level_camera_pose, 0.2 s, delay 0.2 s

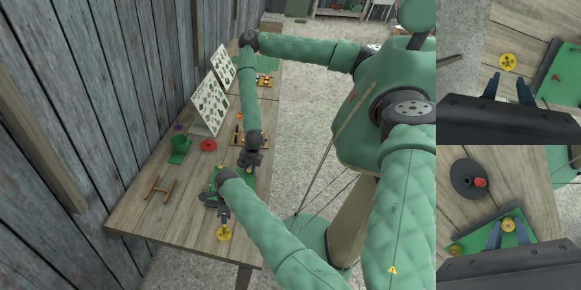R 174 882 814, 0 100 0, 89 0 -45, 27. L 39 802 499, 0 100 1, 15 -1 99, 36. Base. Camera 944, 1 66 75, 100 -2 0
R543721454500600500589500455027 L510701375500600501515499599036 B500500500

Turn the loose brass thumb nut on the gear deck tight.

R544720454500600500578500438000
